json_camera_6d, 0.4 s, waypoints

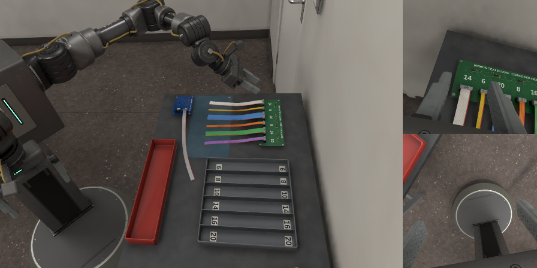R -353 131 669, 10 67 74, -71 56 -42, 110. L 185 -168 1047, 84 42 35, -9 74 -66, 45. Camera 774, -10 -67 -74
{"right": {"position": [-0.353, 0.131, 0.669], "rotation": [0.694, 0.488, -0.530, -0.714, 0.564, -0.415], "gripper": 0.110}, "left": {"position": [0.185, -0.168, 1.047], "rotation": [0.539, -0.525, -0.659, -0.090, 0.742, -0.665], "gripper": 0.045}}

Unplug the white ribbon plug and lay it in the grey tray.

{"right": {"position": [-0.353, 0.131, 0.670], "rotation": [0.694, 0.488, -0.530, -0.714, 0.564, -0.415], "gripper": 0.110}, "left": {"position": [0.190, -0.167, 1.044], "rotation": [0.533, -0.526, -0.663, -0.095, 0.742, -0.664], "gripper": 0.045}}
